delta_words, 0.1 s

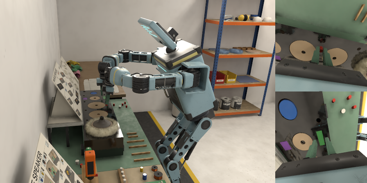R -228 674 1787, 0 100 0, 97 0 24, 28. L -186 657 1584, -14 99 -3, 24 0 -97, 12. Base. Camera 835, 1 34 94, 100 -3 0

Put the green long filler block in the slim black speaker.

R right 10 up 2 away 12 cw 3 L left 9 up 2 near 14 close 12 B500500500
